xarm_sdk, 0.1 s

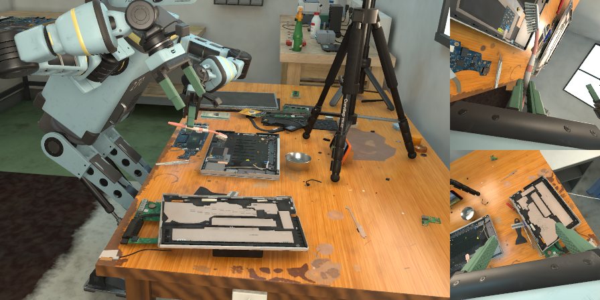R 448 -500 284, 56 -6 -82, -11 -99 0, 110. L 363 -228 106, 18 -85 -49, 28 -43 86, 9. Base. Camera 761 -1484 597, -20 89 -40, 97 23 3
right.set_servo_cartesian([448.2, -499.5, 284.2, 179.9, -34.4, -6.2])
right.set_gripper_position(850)
left.set_servo_cartesian([362.7, -228.1, 106.0, 119.9, 9.2, 17.4])
left.set_gripper_position(70)
base.move(0.0, 0.0, 0.0)

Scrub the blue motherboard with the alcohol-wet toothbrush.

right.set_servo_cartesian([445.5, -498.3, 286.3, 179.9, -34.6, -6.1])
left.set_servo_cartesian([360.5, -226.9, 107.4, 119.8, 9.0, 17.4])
left.set_gripper_position(0)
base.move(-29.1, 5.8, 3.7)
